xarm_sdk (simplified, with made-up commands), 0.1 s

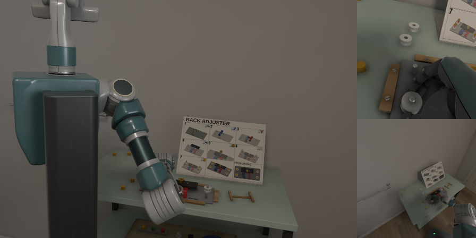R 265 -389 885, 35 24 -91, 60 -80 2, 31, tips 14 20 124, 23 67 125, 6 66 126, -10 42 60, -22 40 55. Base. Camera -828 109 1478, 85 -47 -23, -47 -88 7
arm.set_servo_cartesian([265.4, -388.8, 885.3, 178.6, -25.0, 37.7])
arm.set_gripper_position(273)
arm.move_thumb(14.2, 20.3, 124.4)
arm.move_index(23.3, 66.7, 125.4)
arm.move_middle(6.2, 65.7, 125.5)
arm.move_ring(-10.0, 41.8, 60.2)
arm.move_little(-21.7, 39.9, 54.9)
base.move(0.0, 0.0, 0.0)

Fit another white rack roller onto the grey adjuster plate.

arm.set_servo_cartesian([265.9, -389.0, 890.1, 178.5, -25.0, 37.7])
arm.set_gripper_position(309)
arm.move_thumb(14.2, 18.9, 124.5)
arm.move_index(23.3, 69.7, 125.4)
arm.move_middle(6.2, 68.7, 125.5)
arm.move_ring(-10.1, 41.9, 60.2)
arm.move_little(-21.3, 39.8, 55.0)
